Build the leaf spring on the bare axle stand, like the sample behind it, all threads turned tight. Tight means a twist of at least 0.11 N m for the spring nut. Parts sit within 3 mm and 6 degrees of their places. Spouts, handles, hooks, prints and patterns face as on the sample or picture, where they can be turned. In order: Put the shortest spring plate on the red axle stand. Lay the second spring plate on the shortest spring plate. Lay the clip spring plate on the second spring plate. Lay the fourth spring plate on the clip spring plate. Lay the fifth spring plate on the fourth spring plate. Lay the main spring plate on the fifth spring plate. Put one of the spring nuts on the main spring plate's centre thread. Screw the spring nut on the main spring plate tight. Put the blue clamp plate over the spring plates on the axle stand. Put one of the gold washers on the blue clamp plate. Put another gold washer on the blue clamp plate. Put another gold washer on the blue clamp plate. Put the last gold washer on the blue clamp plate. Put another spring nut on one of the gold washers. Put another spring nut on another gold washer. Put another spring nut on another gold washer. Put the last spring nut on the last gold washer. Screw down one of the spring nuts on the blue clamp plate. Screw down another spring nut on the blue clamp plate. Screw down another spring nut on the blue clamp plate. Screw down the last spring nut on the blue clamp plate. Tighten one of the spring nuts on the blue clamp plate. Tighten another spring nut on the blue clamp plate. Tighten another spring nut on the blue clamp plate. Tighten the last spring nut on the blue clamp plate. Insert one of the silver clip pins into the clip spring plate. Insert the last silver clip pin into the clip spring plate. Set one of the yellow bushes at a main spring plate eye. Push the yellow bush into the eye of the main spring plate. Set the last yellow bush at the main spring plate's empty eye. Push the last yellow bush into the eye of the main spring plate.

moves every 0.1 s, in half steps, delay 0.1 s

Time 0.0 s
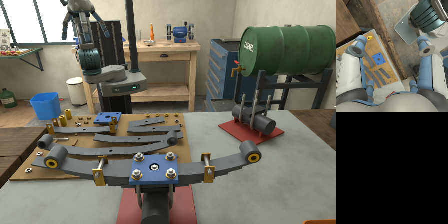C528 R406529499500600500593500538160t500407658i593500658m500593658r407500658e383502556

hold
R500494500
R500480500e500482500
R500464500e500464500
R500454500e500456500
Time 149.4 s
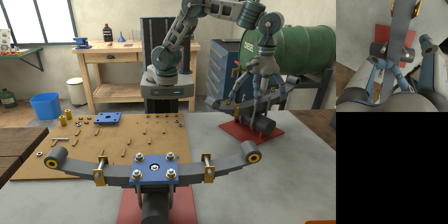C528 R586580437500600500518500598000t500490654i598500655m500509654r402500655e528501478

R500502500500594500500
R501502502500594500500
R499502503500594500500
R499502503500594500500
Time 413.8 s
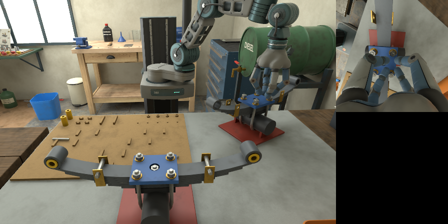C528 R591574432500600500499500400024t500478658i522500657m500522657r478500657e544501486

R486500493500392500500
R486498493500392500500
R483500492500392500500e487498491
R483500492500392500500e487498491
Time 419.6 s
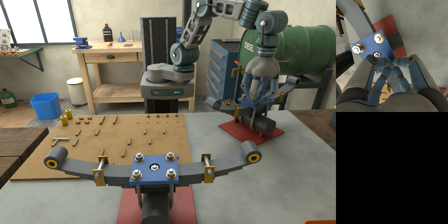C528 R581579426500600500429500430013t500484657i516500656m500516656r484500656e541501485

R501498502500604500500i488501494m500487493r512501494
R501500502500606500500
R501498502500606500500e512508511
R501498502500606500500
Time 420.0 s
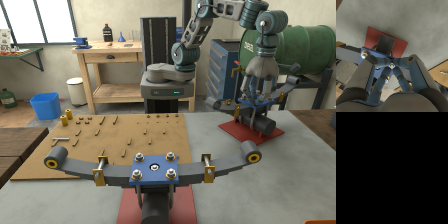C528 R581579426500600501400500501013t500484657i516500656m500516656r484500656e542501486

R501500502498606501500
R500500500498598501500i488501494r511501494
R500498500500562500500
hold
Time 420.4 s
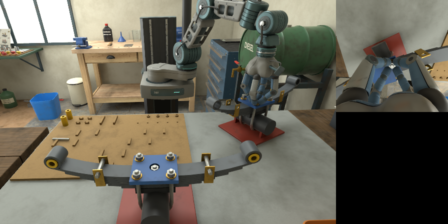C528 R581579426500600500428500570013t500484657i517500657m500516656r484500656e544503488

R500498500500504500500t500508496i490501495m500489495r509501496
Rt500506497i493501497m500492496r506501497
Ri493501497r506501497
Rt500505498i494501498m500493497r505501498
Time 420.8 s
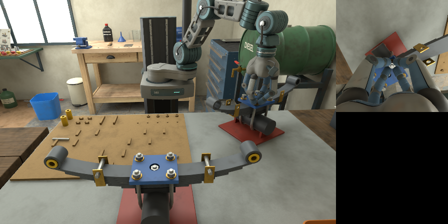C528 R581579426500600500436500577013t500484657i517500657m500516656r484500657e544503488

R500500500500498500500t500502499i498500499m500498499r502500499
R500500500500496500500t500499500i501500500m500501500r499500500
R500500500500492500500t500497500i503500500m500503500r497500500
R500500500500486500500
R500500500500470500500
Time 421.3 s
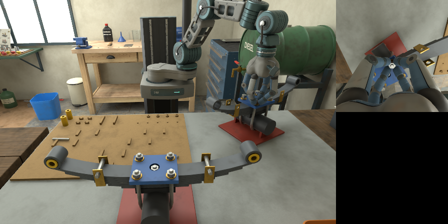C528 R581579426500600500434500575016t500482657i519500657m500518657r482500657e544503488

R500500500500450500500
R498500501500422500500
R498500501500400500500
R499500498500392500500t500499500r499500500
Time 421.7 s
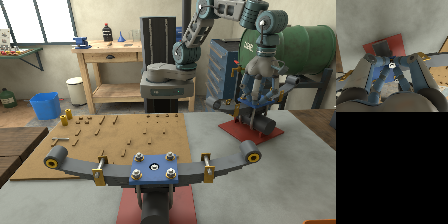C528 R581579427500600500411500546019t500480657i520500657m500519656r481500657e544502487

R499500498500390500500i501500500m500501500r498500500
R500500500502388499500t500498500m500502500
R498498501502388499500
R498500501500388500500i501500500m500502500
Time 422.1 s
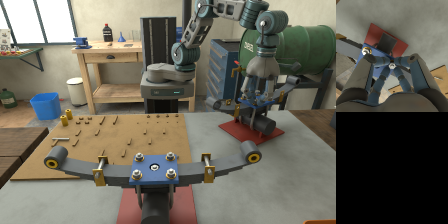C528 R581579426500600500406500466021t500479657i521500657m500520656r479500657e542501486

R500500500500388500500m500501501r499500501e496498498
R500498500500390500500m500501501
R500500500500390500500
R499500498500388500500
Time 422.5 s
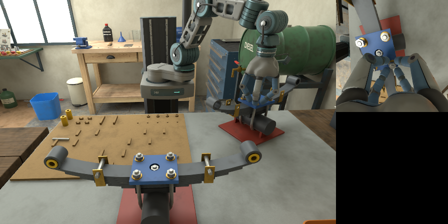C528 R581579427500600500461500408024t500478657i521500657m500522657r478500657e541500485

R499500498502388499500
R500500500502388499500
R498500501500390500500
R498500501500390500500
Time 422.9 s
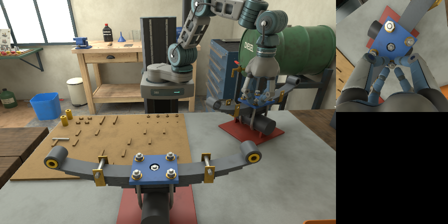C528 R581579426500600500542500409025t500478657i522500657m500522657r478500658e538500483

R500500500500388500500
R500500500500388500500e495500496
R500498500500390500500
R501498502500390500500
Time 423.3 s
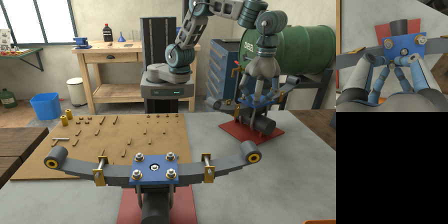C528 R581579426500600500595500469025t500478657i522500657m500522657r478500658e536499481

R499500498500388500500
R499500498500388500500
R500500500500388500500
R499500503500388500500
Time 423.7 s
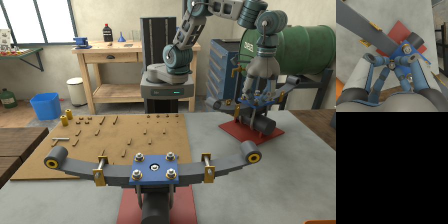C528 R581579426500600500587500549025t500478657i522500657m500522657r478500658e534499479

R498500501500390500500
R500500500500390500500
R500500500502388499500
R500500500502388499500
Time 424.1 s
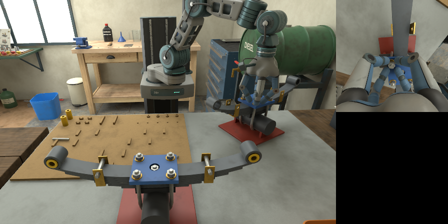C528 R581579427499600500523500597025t500478657i522500657m500522657r478500658e532500478

R499500498499396498500
R500500500499434498500
hold
hold
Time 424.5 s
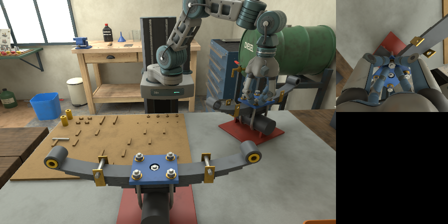C528 R581579427500600500455500589025t500478657i522500657m500522657r478500658e530500476

hold
R500498500500504500500t500504501i496500500m500495500r506500500
R500498500500510500500
R500500500500526500500t500504500i496500500m500495500
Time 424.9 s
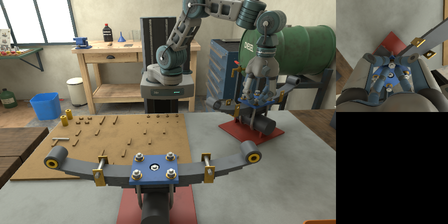C528 R581579427500600500455500589023t500479657i521500657m500522658r479500658e530500476

R500500500500544500500t500501500i495500500m500495500r504500500e510496508
R498500501500570500500t500503499i498500499m500498499r503500499
R500500500500594500500t500506497i493500497m500492496r509500496
R500500500500606500500t500510495i488500493m500488493r514500492
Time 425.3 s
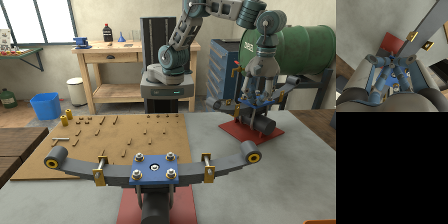C528 R581579426500600500486500599016t500481658i518500658m500517658r484500658e531500477

R498500501501610502500t500511494i486500492m500486492r516500491
R498500501501610502500r515500492
R498498501500610500500t500509496
R498498501500610500500
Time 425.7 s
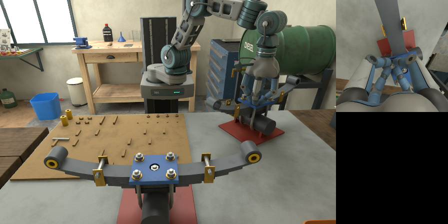C528 R581579426500600500561500579013t500484657i516500656m500516657r485500657e533499478

R499498503500608500500
R499498503500608500500
R498498501500608500500
R499498503501610502500
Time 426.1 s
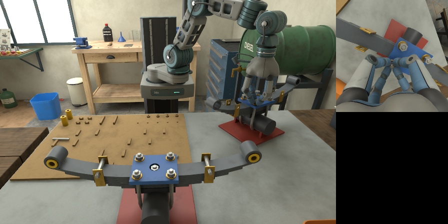C528 R581579426500600500600500510013t500483657i516500656m500516657r485500657e535499480

R499498503503610501500
R499498503502608499500e515502512
R499498503500608500500
R499498503500610500500
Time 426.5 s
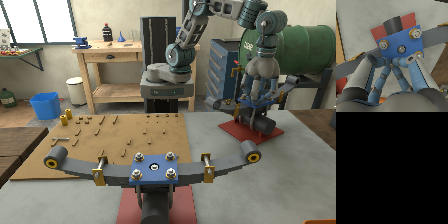C528 R581579426500600501576500435013t500484657i516500656m500516657r485500657e537499482

R501498502500608500500
R501498502500608500500
R501498502500608500500
R501498502500610500500
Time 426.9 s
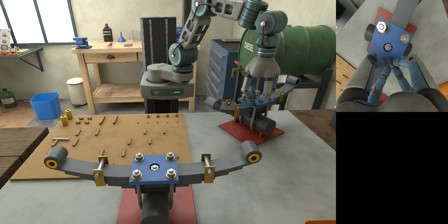C528 R581579426500600500505500400013t500484657i516500656m500516657r485500657e540500484

R501498502500610500500
R501498502500608500500
R501498502500608500500
R501498502500608500500
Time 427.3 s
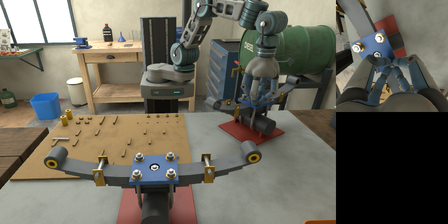C528 R581579426500600500431500428013t500484657i516500656m500516657r485500657e541501485

R501498502500610500500
R501498502500610500500
R500498500498608501500
R500498500498608501500
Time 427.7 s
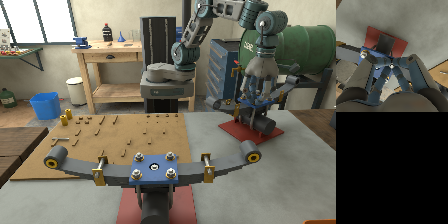C528 R581579426500600501400500500013t500484657i517500656m500516657r485500657e542502486

R500498500500602500500
R500498500500564500500
R500498500500524500500
hold
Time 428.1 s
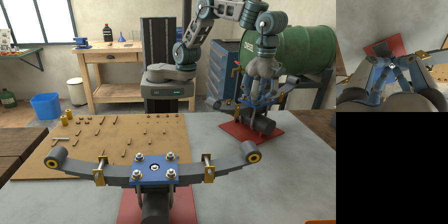C528 R581579426500600500422500562013t500483657i517500656m500516657r485500657e544502487

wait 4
R500496500r515499491
hold
hold
Rt500504498i493500497m500494497r508500496
R500496500500498500500t500499500i499500500m500499500r500500501
R500496500500492500500t500498500i502500500m500502500r498500500
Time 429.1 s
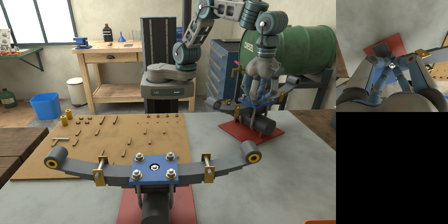C528 R581579426500600500423500564013t500483657i517500657m500516657r485500657e544502487

R500498500500484500500t500496500i504500500m500504500r496500500
R500500500500468500500e502502503
R498500501500450500500t500498500
R498500501500424500500t500499500i501500500r497500500
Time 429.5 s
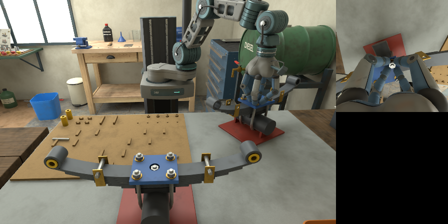C528 R581579426500600500413500549021t500479657i520500657m500520657r481500657e544502487

R497500499500404500500m500501500
R499500498500394500500t500499500r498500500
R500500500500392500500i501500500m500501500
R500500500500392500500
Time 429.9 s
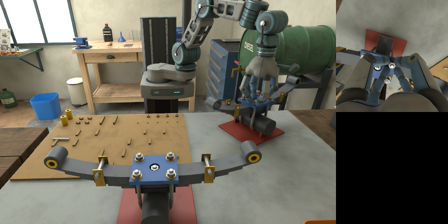C528 R581579426500600500401500490023t500479657i521500657m500521657r479500657e543501486

R500500500500392500500
R500500500502392499500
R500500500502392499500
R498500501500392500500e494498499
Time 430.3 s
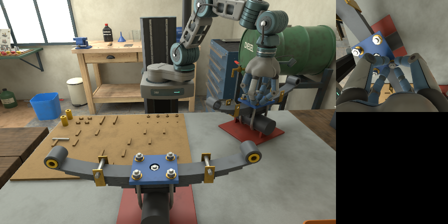C528 R581579426500600500438500421024t500478657i522500657m500521657r478500657e541500485

R498500501499392498500
R501498502500392500500
R499498498500394500500
R499500498500394500500
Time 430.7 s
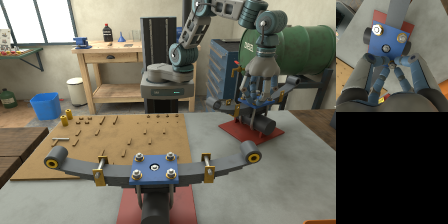C528 R581579427500600500514500401024t500478657i522500657m500521657r478500657e539500484

R500500500500392500500
R500500500500392500500
R498500501500392500500
R498500501500392500500
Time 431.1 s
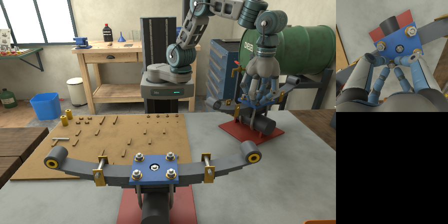C528 R581579426500600500580500441024t500478657i522500657m500521657r478500657e537499482

R500500500500392500500e497500495
R500500500500392500500
R501498502500392500500
R499498498500392500500
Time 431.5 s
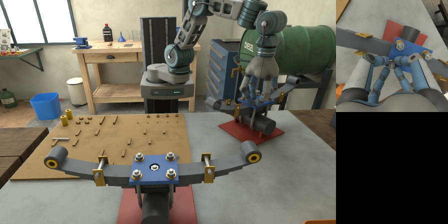C528 R581579427500600500599500517024t500478657i522500657m500521657r478500657e535499481

R499500498500392500500
R500500500500392500500
R500500500500392500500
R498500501500394500500
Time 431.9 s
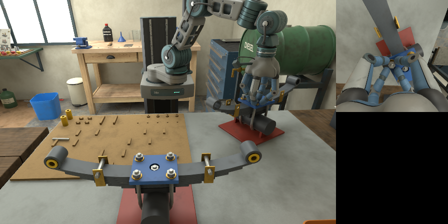C528 R581579426500600500556500583024t500478657i522500657m500521657r478500657e533500478

R500500500500394500500
R500500500499392498500
R500500500499398498500
R498500501500436500500
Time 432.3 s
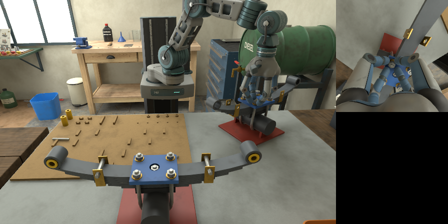C528 R581579426500600500480500598024t500478657i522500657m500521657r478500657e531500477

hold
R500500500
hold
hold
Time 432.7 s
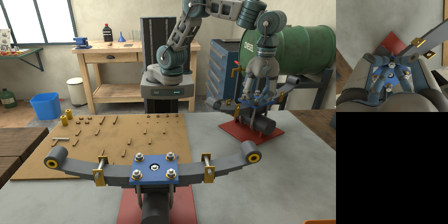C528 R581579427500600500454500589024t500478657i522500657m500521657r478500657e530500476

hold
hold
R500500500
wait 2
R500500500500502500500t500504500i496500500m500496500r505500500
R500500500500510500500
R500500500500524500500t500504500r505500500
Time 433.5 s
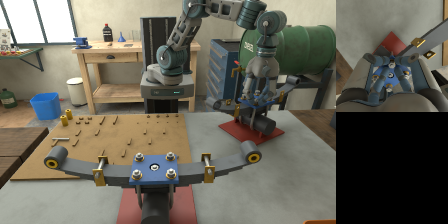C528 R581579426500600500455500589021t500480657i520500657m500520657r480500657e530500476

R500500500500542500500t500504500i496500500m500496500r505500500
R500500500500572500500t500504500i496500500m500496500r501500500
R498500501500596500500t500501500i499500500m500499500r501500499
R498500501500606500500t500504498i494500497m500494497r507500497e512496511
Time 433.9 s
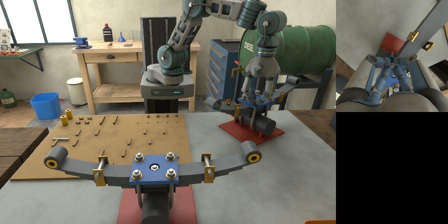C528 R581579426500600500486500599015t500483658i518500658m500517658r483500658e531500477

R500502500500610500500t500507496i489500494m500489494r513500493
R500502500500610500500t500510494i486500492m500486492r516500491
R498500501500610500500r515500492
R498500501500610500500
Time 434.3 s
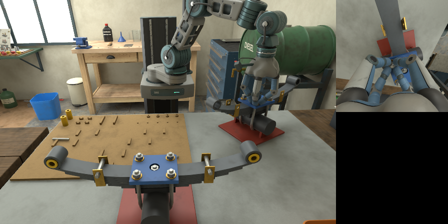C528 R581579426500600500561500579013t500484657i516500657m500516657r485500657e533499479

R499498503500608500500
R498498501502608499500i488500494
R499498503503610501500
R499498503501610502500
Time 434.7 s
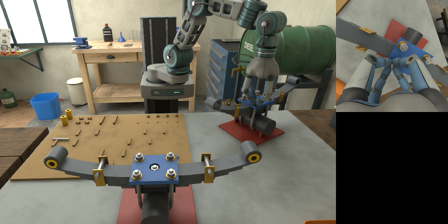C528 R581579426501600500599500510013t500484656i516500656m500516656r485500657e535499480

R499500503500608500500e516502514
R499498503500608500500
R501498502500610500500
R501500502500608500500
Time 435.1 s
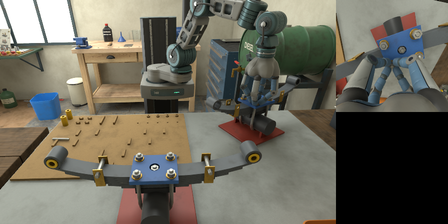C528 R581579426500600500576500435013t500484656i516500656m500516657r485500657e537500482

R501498502500608500500
R501498502500610500500
R501500502500610500500
R501498502500608500500
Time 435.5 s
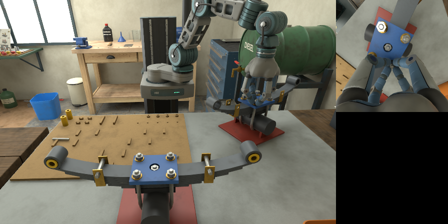C528 R581579426500600500505500400013t500484656i516500657m500516656r485500657e539500484

R501498502502608499500
R501500502500610500500
R501498502500610500500
R501498502500608500500
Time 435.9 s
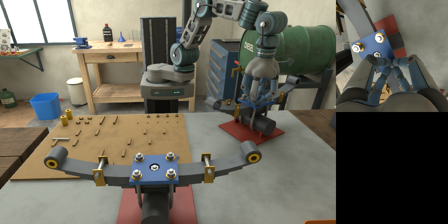C528 R581580426500600500431500428013t500484656i516500657m500516656r485500657e541501485

R501500502500608500500
R500500500500610500500
R500498500500610500500
R500498500500608500500
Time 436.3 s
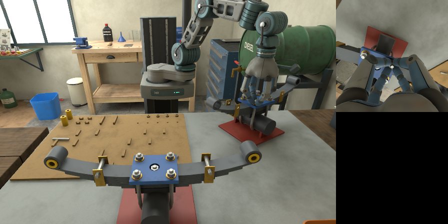C528 R581580426500600501400500500013t500484656i516500657m500516656r485500657e542502486

R500500500500602500500
R500500500500564500500e510506508
R500498500500524500500
Rt500508497i487500493r514500493
